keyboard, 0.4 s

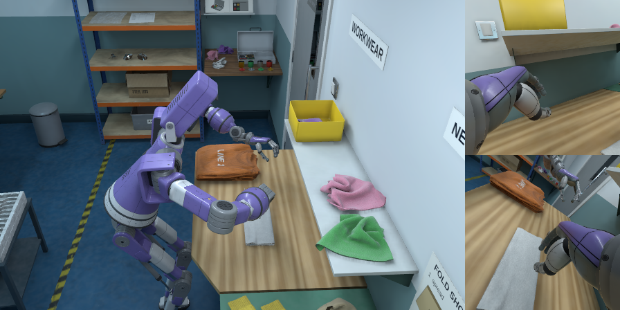R 137 1229 1387, 2 100 9, 14 -9 99, 30, tips 15 24 124, 21 69 125, 4 70 125, -12 70 122. L 202 1156 1698, 47 69 -55, -81 58 5, 30, tips 15 -24 124, 21 -69 125, 4 -70 125, -13 -70 122. Base. Camera 2141, 0 56 83, 100 -1 0

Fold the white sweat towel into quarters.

R> a1 f2 w18 k1 q1 z4 thumb 0 -2 0 index 0 2 0 middle 0 2 -1 ring 0 1 0
